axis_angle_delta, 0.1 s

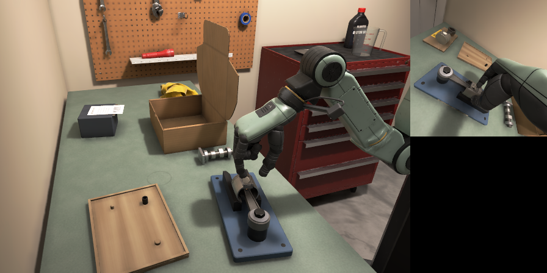R 525 -17 105, 2 0 -100, 99 -11 2, 13, tips 19 35 149, 20 81 150, 8 52 88, -13 48 80. Base. Camera 778 497 490, -23 -85 -47, -97 25 1

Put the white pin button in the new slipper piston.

position: -0.2 0.2 -1.4; rotation: 0.05 0.99 0.12 0.9; gripper: 1.0; thumb: 0.0 0.0 0.0; index: 0.1 -0.6 0.0; middle: 0.0 0.0 0.0; ring: 0.0 0.0 0.0
base: 0.0 0.0 0.0
